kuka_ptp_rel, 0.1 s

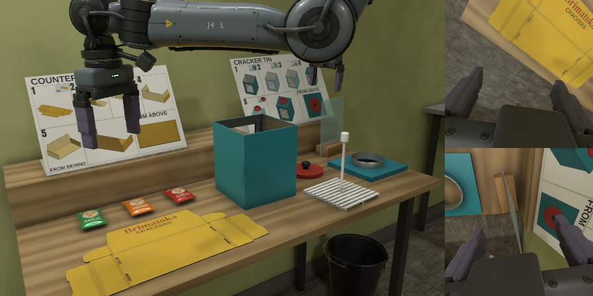R joints 60 67 -94 90 -57 -24 35, 416 -494 1097, 8 -21 -97, 96 -25 13, 94. L joints 20 7 15 79 7 -100 -24, 527 408 1134, 0 0 -100, 0 -100 0, 94. Torso joints 772. Base. Camera -4 863 1320, 51 -80 -31, -85 -53 -3

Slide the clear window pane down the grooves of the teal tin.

R: PTP_REL {A1 1.14, A2 1.30, A3 -1.81, A4 -0.05, A5 -1.25, A6 1.63, A7 0.39}
L: PTP_REL {A1 0.05, A2 0.02, A3 -0.01, A4 0.04, A5 0.00, A6 -0.08, A7 0.00}
